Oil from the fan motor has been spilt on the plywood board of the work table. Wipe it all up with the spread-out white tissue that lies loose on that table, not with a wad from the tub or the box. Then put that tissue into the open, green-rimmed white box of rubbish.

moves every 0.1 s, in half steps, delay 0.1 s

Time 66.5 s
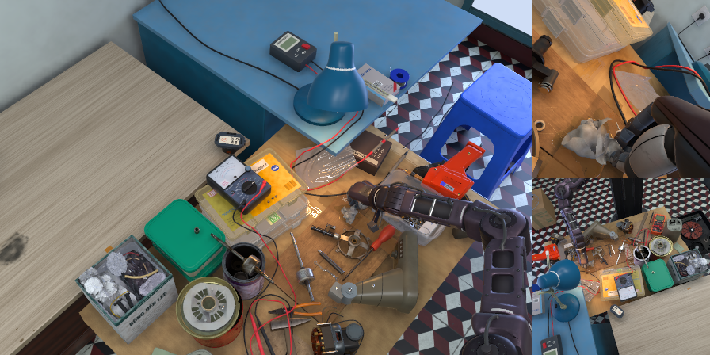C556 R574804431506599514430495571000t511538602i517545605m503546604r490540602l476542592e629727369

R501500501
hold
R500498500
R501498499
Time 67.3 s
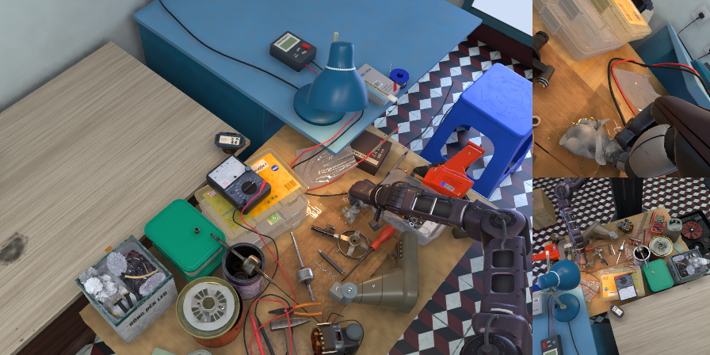C556 R575804432506599514430495571000t511538602i517545605m503546604r490540602l476542592e629727369

R500498500
R501498501
hold
hold
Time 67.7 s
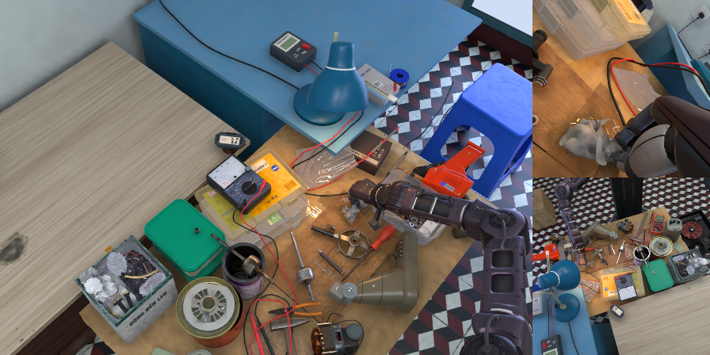C556 R575804432506599514430495571000t511538602i517545605m503546604r490540602l476542592e629727369

R500500500
R501500501
hold
R503498500t503508497i500493497
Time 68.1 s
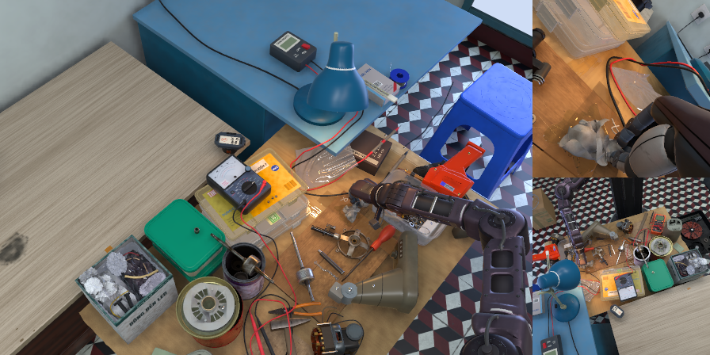C556 R575804432506599514430495571000t511538602i517545605m503546604r490540602l476542592e629727369

Rt502503499i500495498m501499500
Rt502502500i500496499
R500500500
Rm500499500
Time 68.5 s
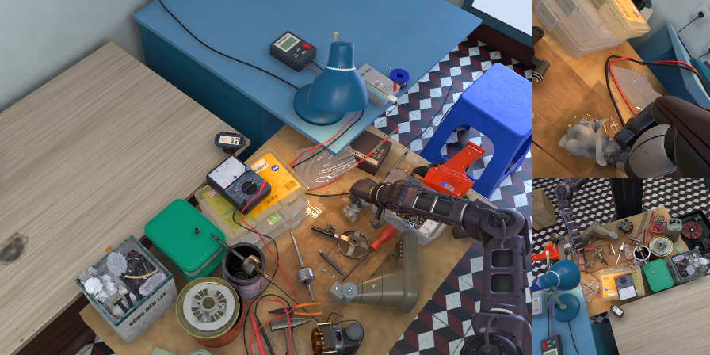C556 R576804433506599514430495571000t511537603i518545606m504546605r490540602l476542592e629727369

Rt502504499i500495498r500499500
Rt502503499l500499500
hold
hold
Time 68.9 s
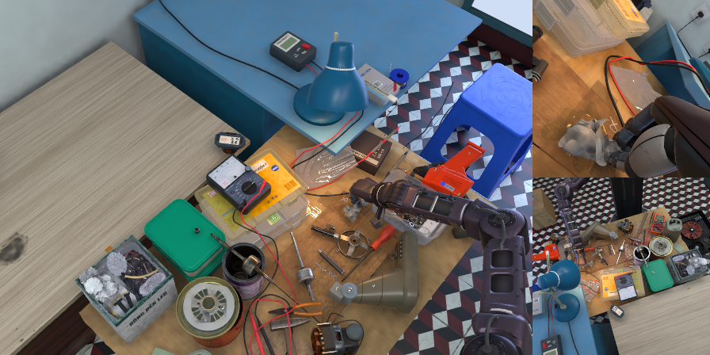C556 R576804433506599514430495571000t511537603i518544606m504546605r490540602l476541592e629727369

hold
hold
hold
hold
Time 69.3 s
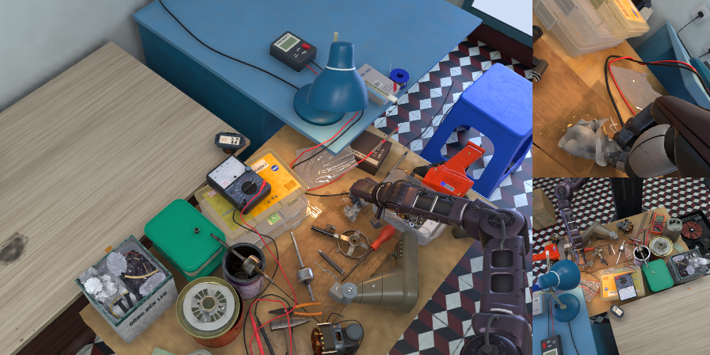C556 R576804433506599514430495571000t511537603i518544605m504546605r490539602l476541592e629727369

hold
hold
hold
R500498494
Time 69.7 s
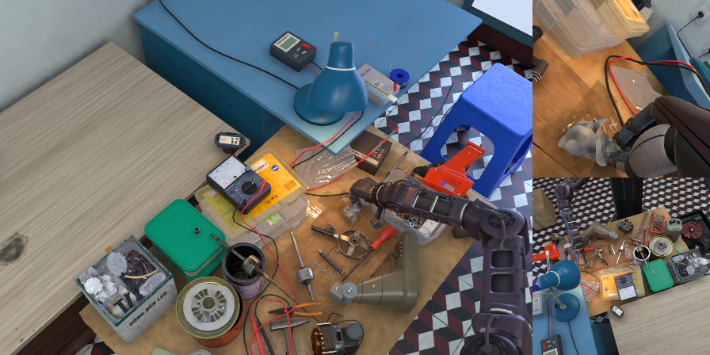C556 R576804433506599514430495571000t511537603i518544605m504546605r490539602l476541592e629727369

R503498491
R503498491
R501498490
R501498490
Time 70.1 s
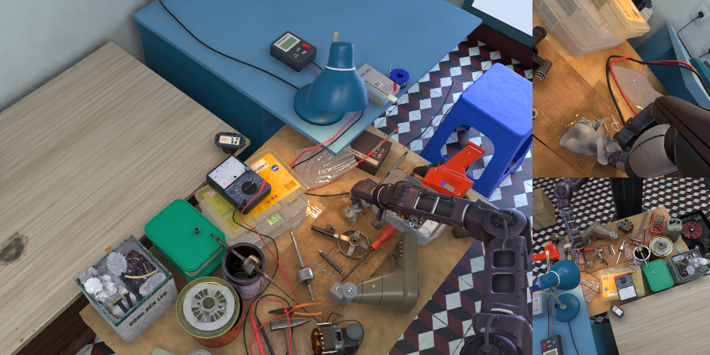C556 R576804432506599514430495571000t511537603i518544605m504546605r490539602l476541592e630726369

R501498490t502504499
R501498490m500498499
R501498490i499495498
R501500490t502505498
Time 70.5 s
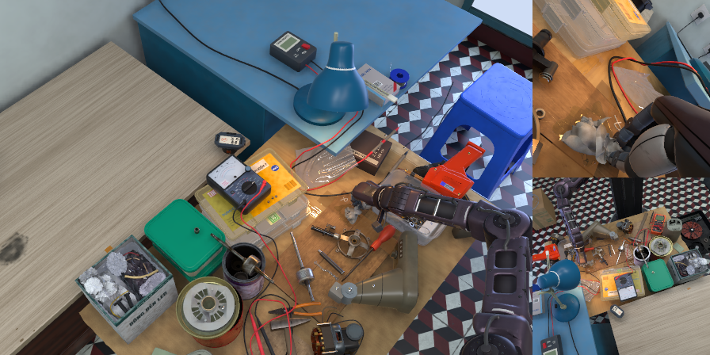C556 R577804430506599514430495571000t511537603i518544605m504546605r490539602l476541592e631726369

R501500490
R498498490
R496498490
R496498490t502506498i499494498
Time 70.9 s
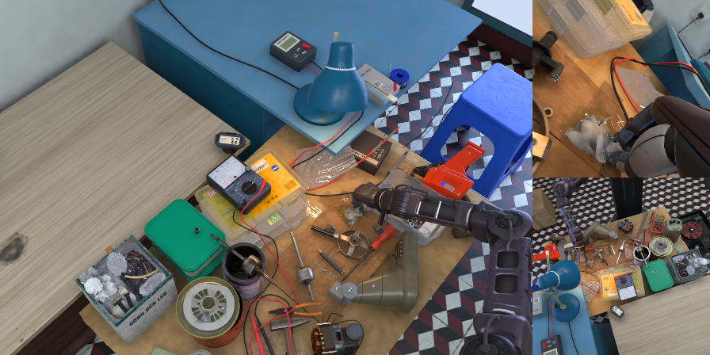C556 R577804429506599514430495571000t511537603i518544605m504546605r490539602l476541592e632726368

R497500492
R497498492
R496500490t502507498
R496498490m500498499
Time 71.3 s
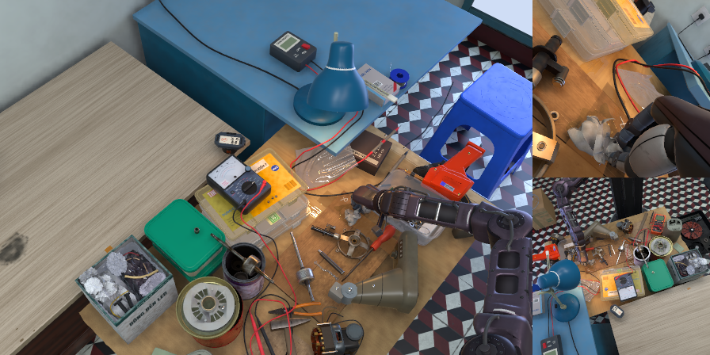C556 R576804427506599514430495571000t511537603i518544606m503546605r490539602l476541592e632725368

R496498490
R496498490t503508497i499493497m500497499
R494500492
R494500492
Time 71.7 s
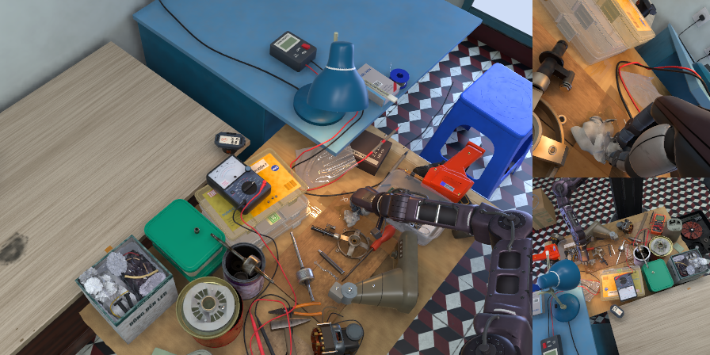C556 R575804426506599514430495571000t511537603i518544606m503546605r490539602l476541592e633725368

R494498492t503509497i499492497
R494498492
R494500492t503509496
R494500492r500499500
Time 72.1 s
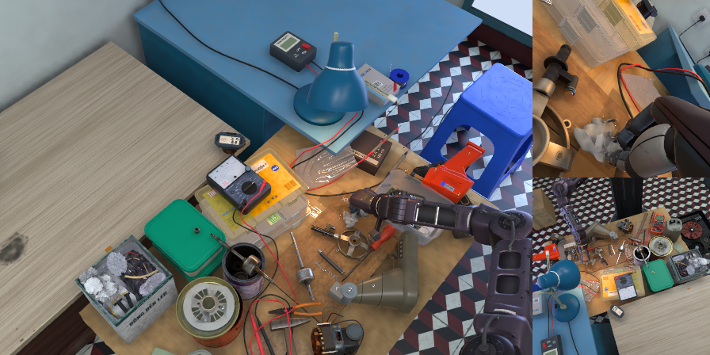C556 R574804425506599514430495571000t511538603i517545606m503546605r490539602l476541592e633725368

R494500494t503510496i500491497
R494498494m500497499
R493498493
R493498493t503511496
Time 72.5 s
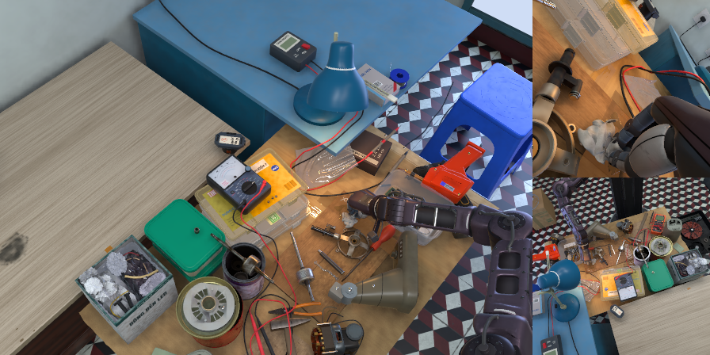C556 R573804424506599514430495571000t511537603i519544606m503545605r490539602l476541592e633726368

R491500494i498491496m501497498l501499500
R490500496t503512495
R490498496m500496498
R491498497
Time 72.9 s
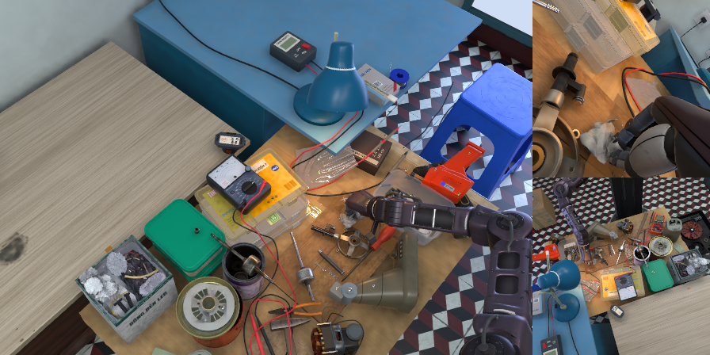C556 R572804423506599514430495571000t511538603i518544606m504545605r490539602l477540592e632726368

R491498497
R492500500
R492498500
R493498501
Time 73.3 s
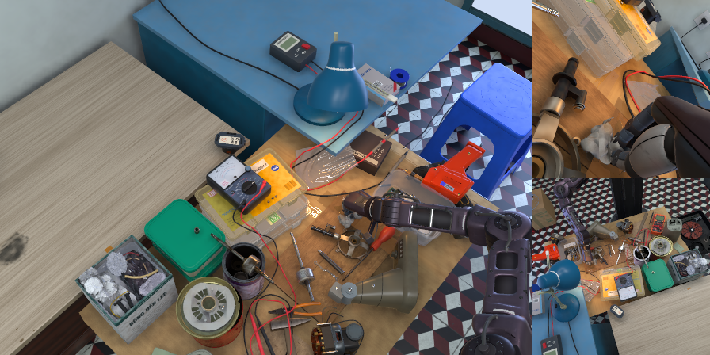C556 R570804423506599514430495571000t511538603i518544606m503545605r490539602l477540592e632727368

R493498501
R493500501
R494500503
R493498504
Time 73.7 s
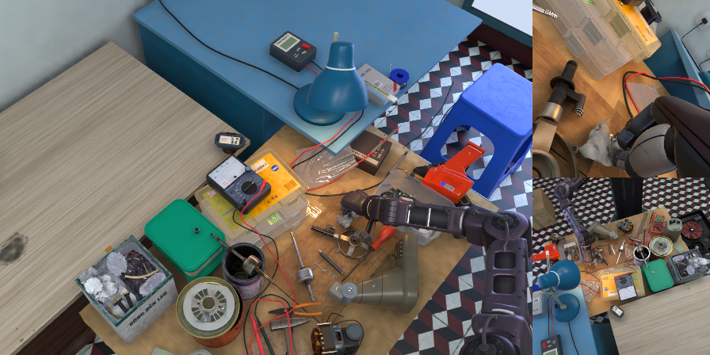C556 R569804423506599514430495571000t511538603i518544606m503545605r490539602l477540592e630727369

R492498503
R492498503
R494498503
R494498503
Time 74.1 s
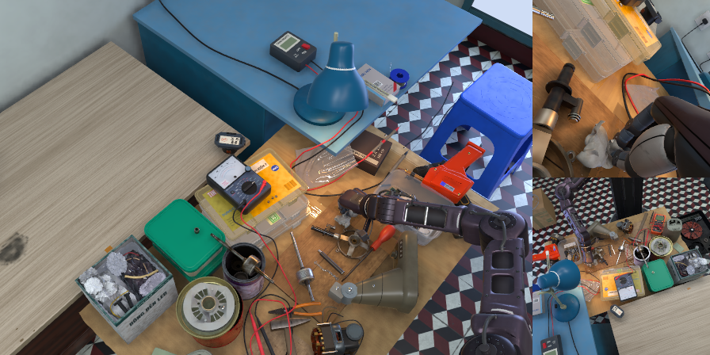C556 R567804425506599514430495571000t511538603i518544606m503545605r490539602l477540592e629728369

R494500503
R493500501
R493500501
hold
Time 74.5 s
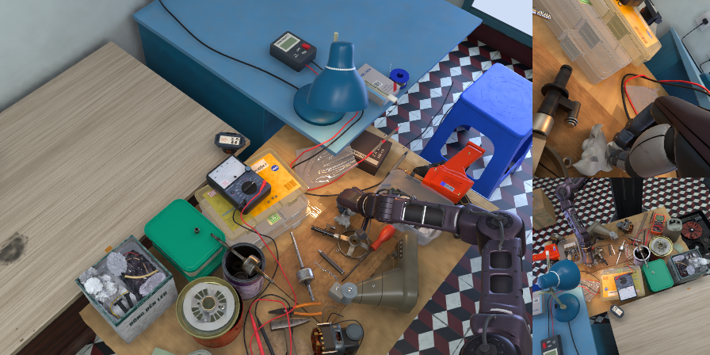C556 R566804425506599514430495571000t511538603i518544606m503545605r490539602l477540592e628728369

R497498500
hold
hold
hold
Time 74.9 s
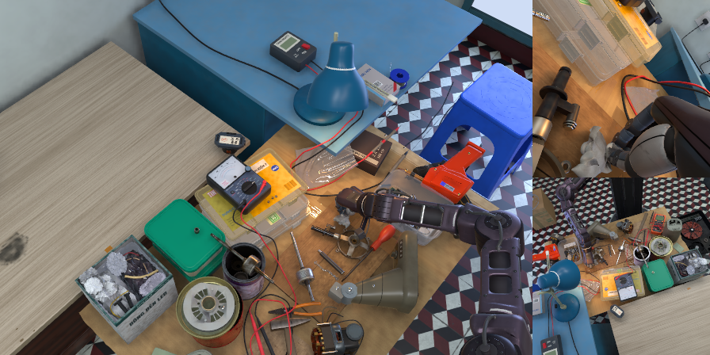C556 R566804426506599514430495571000t511538603i518544606m503545605r490539602l477540592e627729369

hold
hold
hold
hold
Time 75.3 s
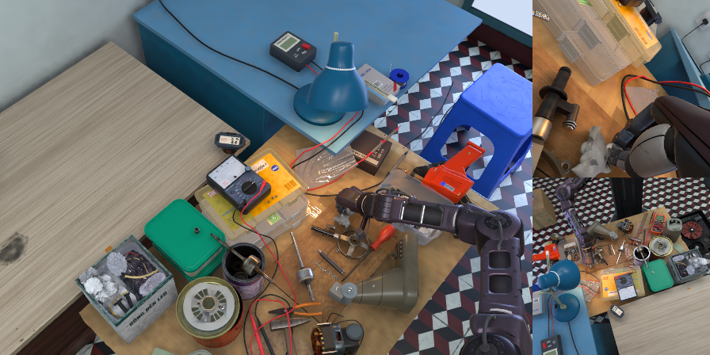C556 R566804426506599514430495571000t511538603i518544606m503545605r490539602l477540592e627729369

hold
R497498503
R496498507
R493500510
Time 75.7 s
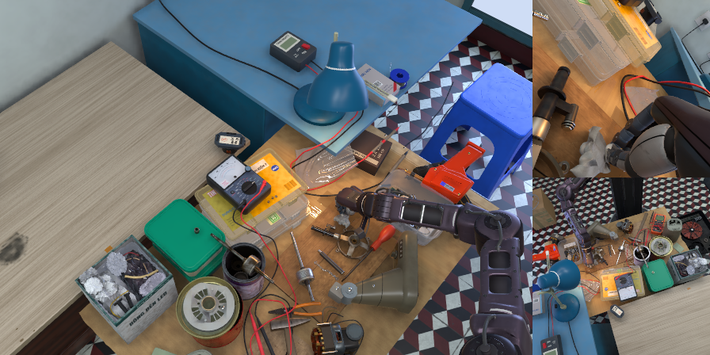C556 R566804426506599514430495571000t511538603i518544606m503545605r490539602l477540592e627729370

R492500509
R492500509
R492498509
R493498510
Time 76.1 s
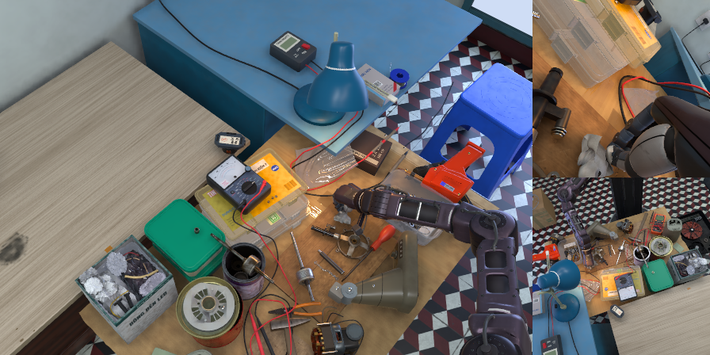C556 R564804428506599514430495571000t511538603i518544606m503545605r490539602l477540592e625730370

R493498510
R494500511
R499500510
R506500506
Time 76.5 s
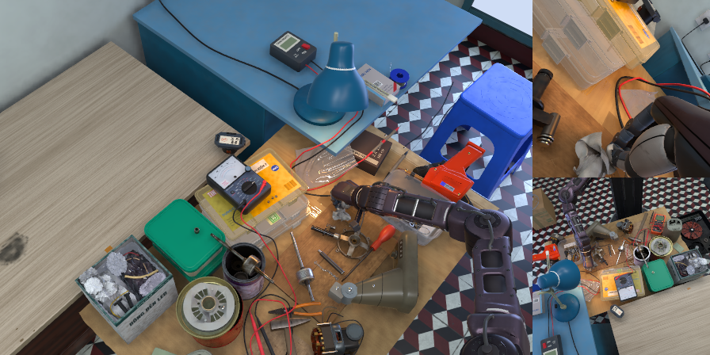C556 R563804431506599513430495571000t511538603i518544606m503545605r490539602l477540592e622730371

R510498501
R513498498
R514500497t503509497i499491497m501497499
R513500496t503510496
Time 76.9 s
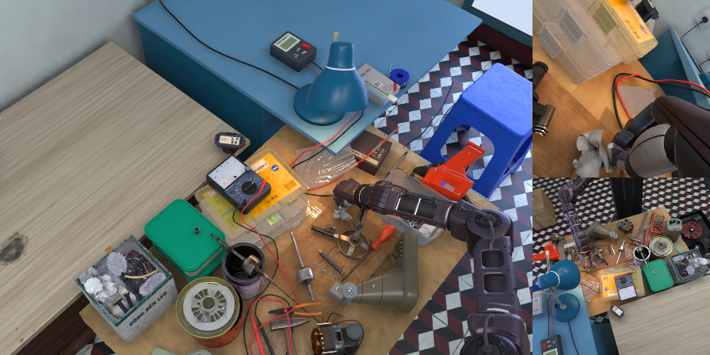C556 R565804432506599514430495571000t511538603i518544606m503545605r490539602l477540592e623730371

R513498496
R514500497t502506498i499493498m500498499
R514500500t502504499i499494498
R513498501
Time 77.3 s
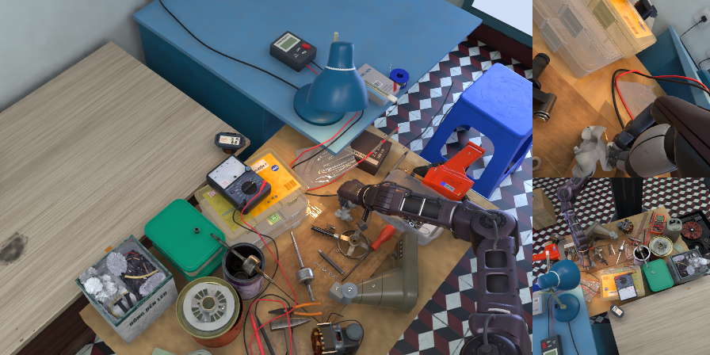C556 R568804431506599514430495571000t511537604i518544606m503545605r490539602l477540592e625729370

R513498504
R513498504t502505498i500494498
R511498506
R510498504t502506498
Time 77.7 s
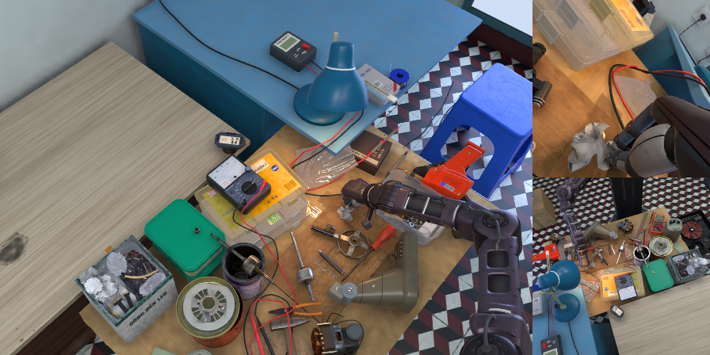C556 R571804432506599514430495571000t511537604i518544606m503545605r490539602l477540592e626729370

R511498503i499494498
R513500501t502507498
R514500500
R513498498i499493497m501498499
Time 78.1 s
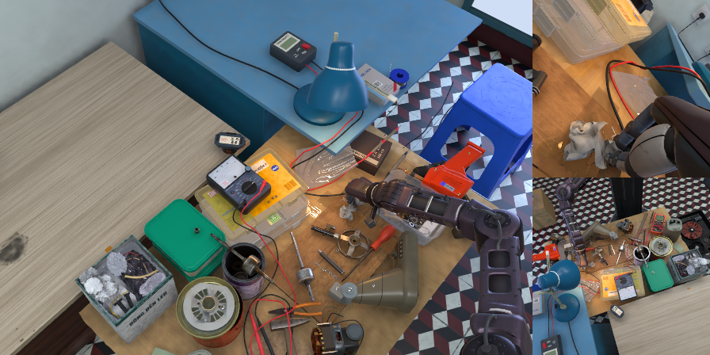C556 R573804433506599514430495571000t511536604i518544606m503544605r490539602l477540592e627728370

R511498494t502508497
R510500490
R510500487m500497499
R510498487t503508497
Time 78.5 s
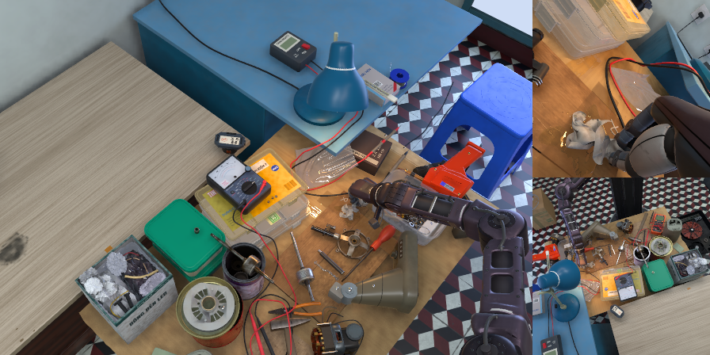C556 R575804433506599514430495571000t511537604i518544606m504545605r490539602l477540592e629727369

R510498487t502506498i500493498
R507500487t502505498i500494498m500498499
R504500487t502506498
R500498486i499494498m500498499
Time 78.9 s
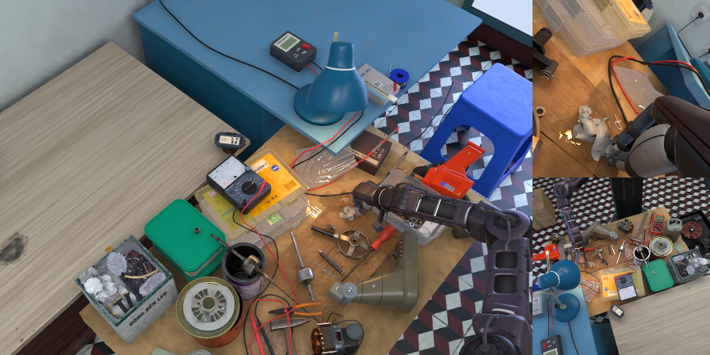C556 R577804430506599514430495571000t511536604i518543606m503544605r490539602l477540592e631726368

R496498484
R493498485t502508497
R491500486
R491500486t503509497i499494498
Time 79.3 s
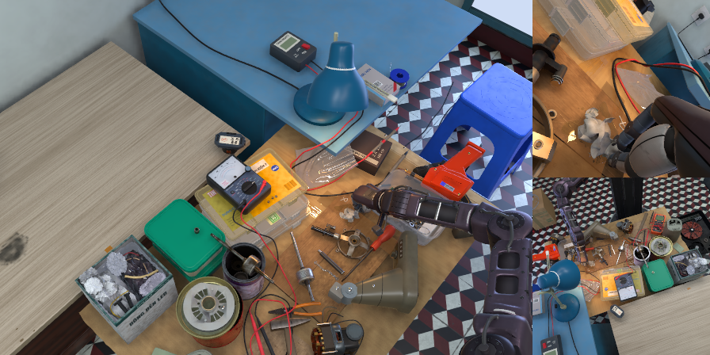C556 R576804428506599514430495571000t511536604i518543606m503544605r490539602l477540592e632726368

R491500486
R491498489
R490498487m501498499
R490500487t503510497
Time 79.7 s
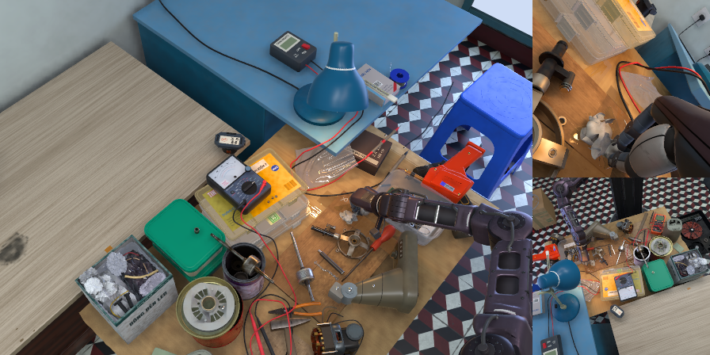C556 R575804426506599514430495571000t511536604i518543606m503544605r490539602l477540592e633726368

R491500489i499493498
R489498492m500497499
R486498495t503510496
R484498499i499492497
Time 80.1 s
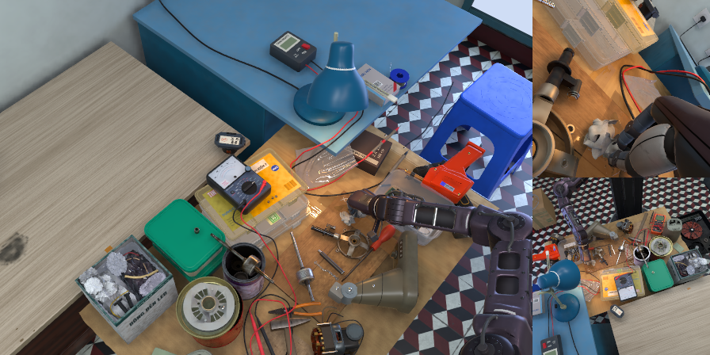C556 R573804424506599514430495571000t511537604i518543606m504545605r490539602l477540592e633727368

R487500502t503510496
R492500503t503511496
hold
Ri499491497
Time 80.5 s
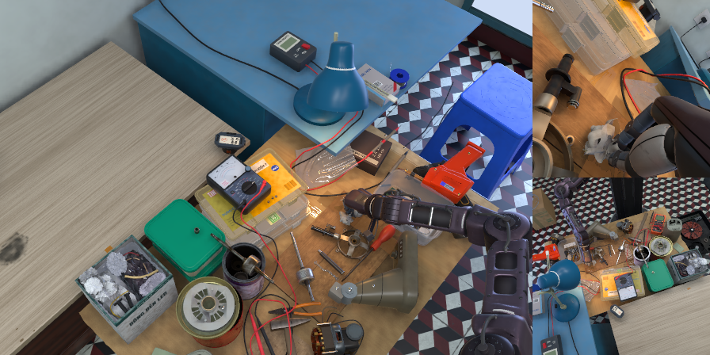C556 R571804425506599514430495571000t511537604i518543606m503544605r490539602l477540592e631727368

hold
hold
Rt503512495m500496498
Rt503513495
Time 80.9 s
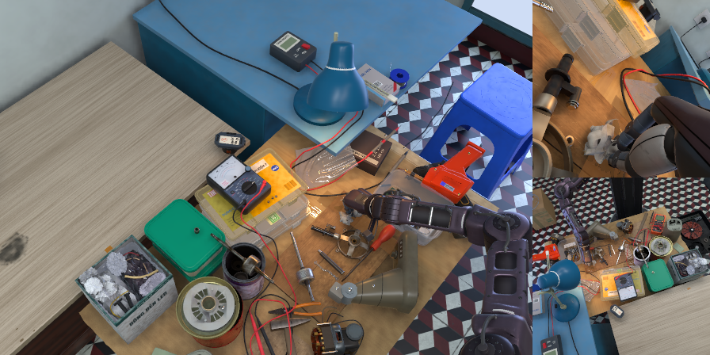C556 R571804425506599514430495571000t511536604i518543606m503544605r490539602l477540592e631728368

R496498501i499491496
R490498504
R487498504t503514495i499490496e485500507
R487498504
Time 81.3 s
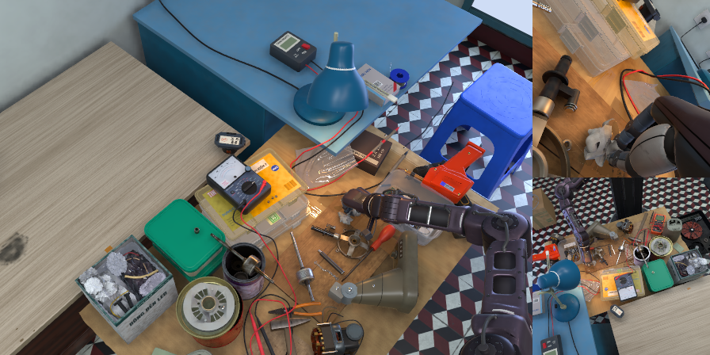C556 R570804425506599514430495571000t511537604i517543606m503544605r490539602l477540592e630728368

R489498506
R492500509
R496500510t504514494m501495498
R502498510
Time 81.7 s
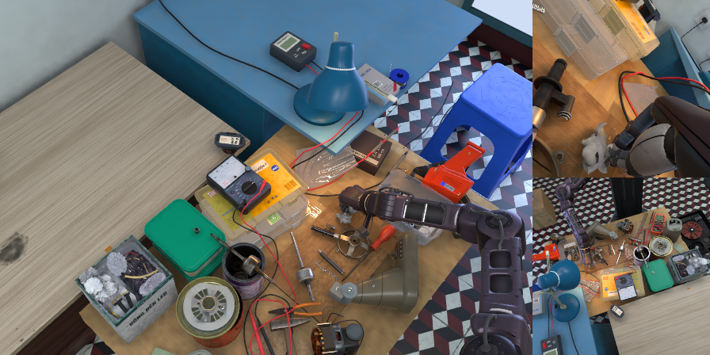C556 R568804427506599514430495571000t511537604i517544606m503545605r490539602l477540592e628728369

R507498510
R507498510
R509500508
R510500507
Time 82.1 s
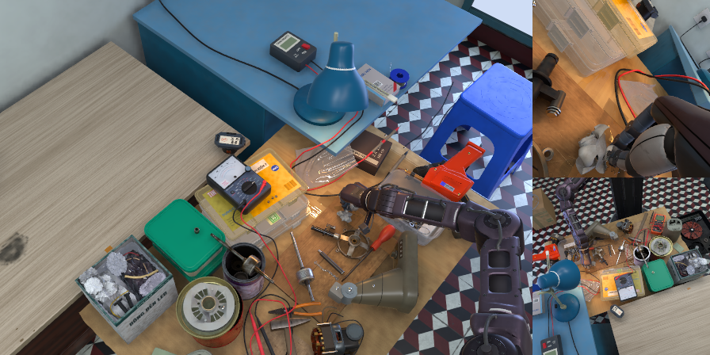C556 R569804429506599514430495571000t511537604i517544606m504545605r490539602l477540592e627728370

R510498504
R511498503t503512495i500491496m500496498
R513498498t503510496i500492497
R513500496
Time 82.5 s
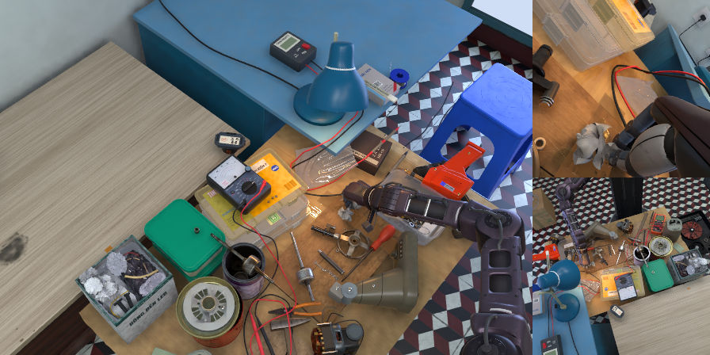C556 R571804431506599514430495571000t511537604i518543606m503545605r490539602l477540592e627728370

R513500493
R510498490i499491497
R506498489
R498498487t503511496
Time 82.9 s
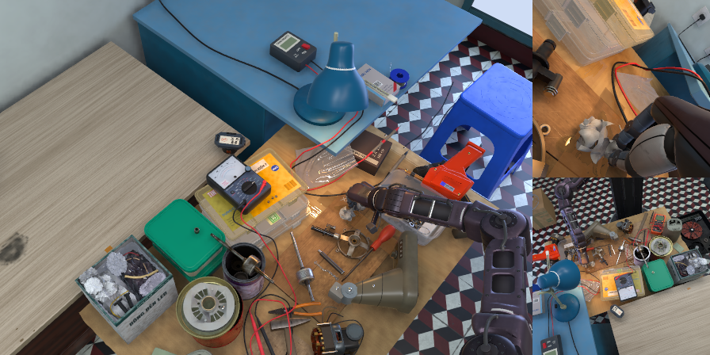C556 R573804429506599514430495571000t511537604i519543606m503544605r490539602l477540592e629727369

R494500486
R490500487t503512496
R489498489t503513495m500496498
R487498490i498491496
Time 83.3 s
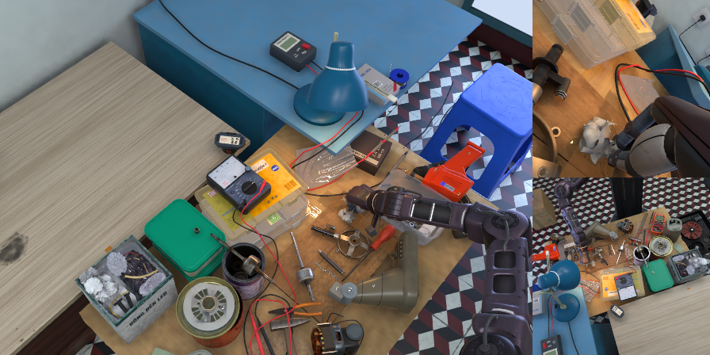C556 R572804427506599514430495571000t511537604i519543606m503544605r490539602l477540592e630727369

R489500494
R487500499t503513495
R486498503t503513495i498490496
R487498504t503514495m501495498
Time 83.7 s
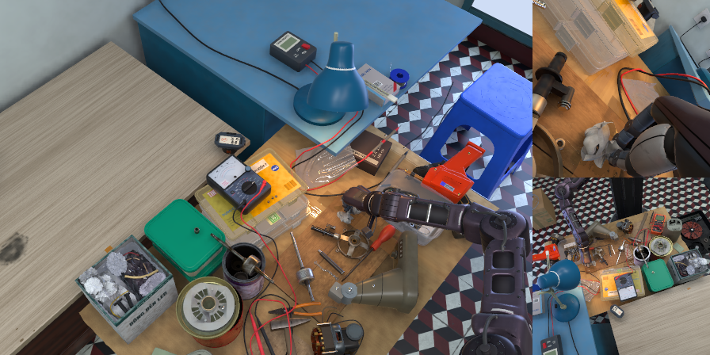C556 R570804427506599514430495571000t511537604i518543606m503544605r490539602l477540592e629727369

R489498506
R489500506i499489496
R487500507t504514494
R487498507
